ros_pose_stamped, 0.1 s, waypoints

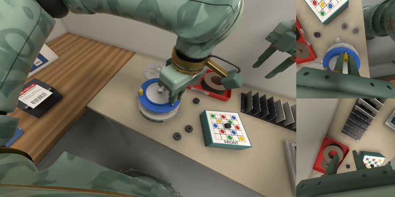R 585 -258 166, 1 1 -100, -84 -54 -1, 42. L 408 0 139, 1 0 -100, -81 59 -1, 13. Base. Head 17 56. Camera 205 21 407, 54 17 -83, 30 -95 0
right_pose: {position: {x: 0.5851, y: -0.2575, z: 0.1663}, orientation: {x: -0.877, y: 0.481, z: 0.000, w: 0.005}}
right_gripper: {position: 0.0416}
left_pose: {position: {x: 0.4078, y: -0.0003, z: 0.1392}, orientation: {x: -0.452, y: 0.892, z: -0.002, w: 0.004}}
left_gripper: {position: 0.0134}
base: {forward: 0.0000, left: 0.0000, turn_left: 0.000}
head: {pan: 0.302, tilt: 0.972}

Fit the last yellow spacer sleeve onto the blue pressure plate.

right_pose: {position: {x: 0.5851, y: -0.2573, z: 0.1668}, orientation: {x: -0.880, y: 0.475, z: 0.002, w: 0.007}}
left_pose: {position: {x: 0.4074, y: -0.0004, z: 0.1358}, orientation: {x: -0.452, y: 0.892, z: -0.003, w: 0.005}}
left_gripper: {position: 0.0060}
base: {forward: 0.0000, left: 0.0001, turn_left: 0.000}
head: {pan: 0.289, tilt: 0.971}
